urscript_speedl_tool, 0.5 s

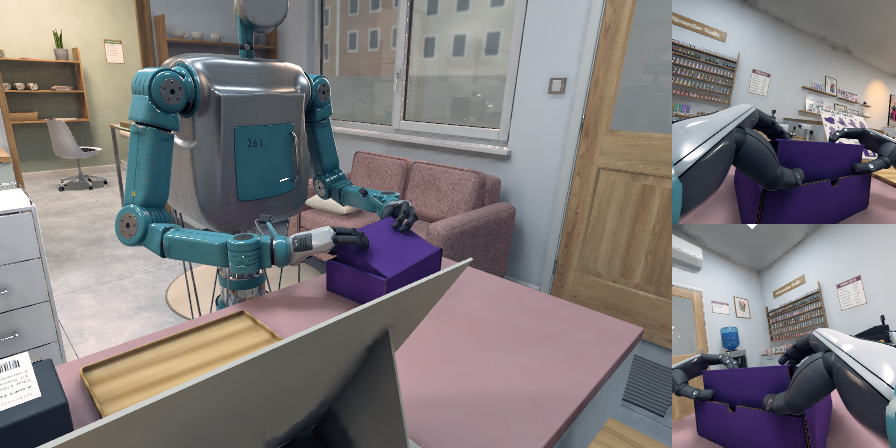R 38 323 854, 76 35 55, 64 -53 -55, 52, tips 14 14 124, 21 80 126, 4 82 125. L 132 325 967, -42 36 -83, -64 53 55, 47, tips 15 -16 124, 21 -74 125, 5 -83 125. Base. Camera 1223, 1 31 95, 100 -2 0

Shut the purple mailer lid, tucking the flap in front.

speedl(in_tool([0.015, -0.010, -0.006, 0.28, 0.01, 0.55]), a=5) # right
rq_move(128) # right
set_thumb([0.000, 0.000, 0.000]) # right
set_index([0.000, 0.000, 0.000]) # right
set_middle([0.000, -0.002, 0.000]) # right
speedl(in_tool([0.016, 0.011, -0.008, -0.25, 0.00, -0.56]), a=5) # left
rq_move(118) # left
set_thumb([-0.001, 0.011, 0.002]) # left
set_index([0.000, -0.008, 0.000]) # left
set_middle([-0.001, -0.004, 0.001]) # left
set_base([0.000, 0.000, 0.000])
